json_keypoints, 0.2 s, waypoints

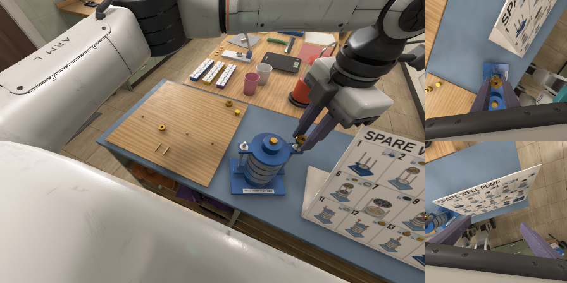R 361 -400 1201, 0 0 -100, -48 -88 0, 128. L 435 -81 1043, 0 0 -100, -83 -56 0, 27. Base. Head 23 54. Camera 137 28 1359, 54 23 -81, 39 -92 0
{"right": {"points": [361.2, -399.6, 1321.1, 396.4, -334.5, 1201.0, 325.6, -464.5, 1201.1]}, "left": {"points": [434.9, -81.0, 1163.3, 415.3, -94.0, 1043.3, 454.5, -67.9, 1043.3]}, "base": [0.0, 0.0, 0.000], "head": [0.398, 0.950]}

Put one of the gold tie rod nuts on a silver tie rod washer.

{"left": {"points": [435.8, -80.7, 1161.3, 420.3, -90.9, 1041.3, 451.3, -70.2, 1041.3]}, "head": [0.397, 0.948]}
